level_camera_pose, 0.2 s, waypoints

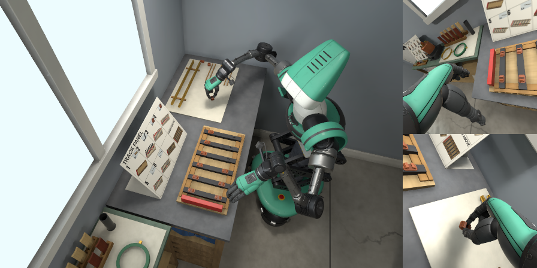R 61 1146 1147, 4 100 5, -95 5 -31, 2, tips 15 34 124, 16 58 125, 7 44 63, -10 42 57, -22 41 51. L 166 1020 481, -1 100 0, 95 1 30, 96, tips 15 12 123, 21 -106 124, 4 -106 125, -13 -107 122, -28 -104 102. Base. Camera 2046, 0 80 60, 100 0 0
R515787537504600505405505469002t500500500i500500500m500500500r500500500l500500500 L541755370499600500595501530096t500500500i500500500m500500500r500500500l500500500 B500500500

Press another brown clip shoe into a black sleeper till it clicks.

R522787503496600503420499440001t501512496i502488496m500501500r499501499 L541755370499600501596501529096
